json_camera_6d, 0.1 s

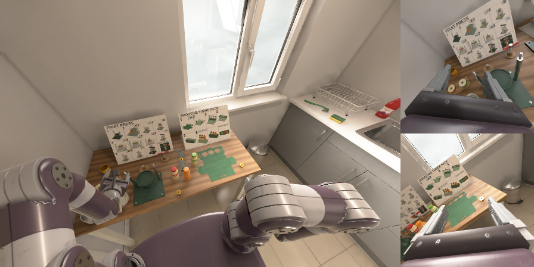R 289 251 686, -8 -47 88, 96 21 20, 94. L -400 199 651, -36 -28 89, 82 35 44, 74. Base. Camera 879, 0 -71 -71
{"right": {"position": [0.289, 0.251, 0.686], "rotation": [0.282, -0.858, -0.429, 0.956, 0.213, 0.202], "gripper": 0.094}, "left": {"position": [-0.400, 0.199, 0.651], "rotation": [0.437, -0.893, -0.102, 0.824, 0.352, 0.444], "gripper": 0.074}, "base": [0.000, 0.000, 0.000]}

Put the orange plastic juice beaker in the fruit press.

{"right": {"position": [0.289, 0.251, 0.686], "rotation": [0.281, -0.858, -0.430, 0.956, 0.212, 0.201], "gripper": 0.094}, "left": {"position": [-0.457, 0.174, 0.674], "rotation": [0.320, -0.945, -0.075, 0.785, 0.220, 0.579], "gripper": 0.074}, "base": [0.000, 0.000, -0.001]}
